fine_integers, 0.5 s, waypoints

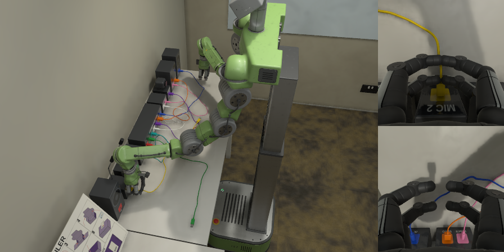R 350 -521 927, 1 0 -100, -1 100 0, 14, tips 19 -15 131, 18 15 131, -18 15 131, -18 -15 131. L 488 404 889, -15 4 -99, -2 100 4, 0, tips 18 5 131, 18 -5 131, -18 -7 131, -18 8 131. Base. Camera -30 1261 2249, 20 -69 -70, -97 -23 -4
35035,-52127,92714,-117,31311,-52,1410,1877,-1500,13098,1842,1510,13051,-1842,1493,13075,-1842,-1494,13057,48834,40374,88936,292,-29953,-625,0,1797,461,13125,1842,-463,13122,-1842,-748,13107,-1842,819,13085,0,0,0

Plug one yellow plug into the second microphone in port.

35511,-52084,92554,-117,31347,-55,1465,1876,-1486,13030,1842,1513,13016,-1842,1522,13029,-1842,-1540,13037,49167,40485,89009,221,-30025,-703,0,1819,-1310,11641,1842,2147,10944,-1842,1827,11028,-1842,-1682,11091,66,7,-17
